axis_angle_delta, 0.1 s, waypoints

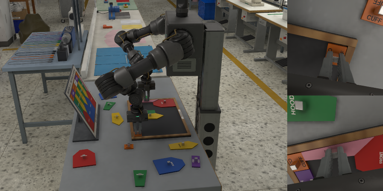R 248 -205 31, 0 1 -100, -99 -14 0, 12. L 286 203 31, 0 0 -100, 99 13 0, 12. Base. Camera 189 1720 955, 4 -91 -42, -100 -3 -2

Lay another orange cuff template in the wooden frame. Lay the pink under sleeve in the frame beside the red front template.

right position: 0.0 0.0 -0.2; rotation: -0.76 -0.39 -0.53 0.9; gripper: 0.0
left position: 0.2 0.4 -0.2; rotation: -0.86 -0.16 0.49 0.3; gripper: 0.0
base: 0.0 0.0 0.0
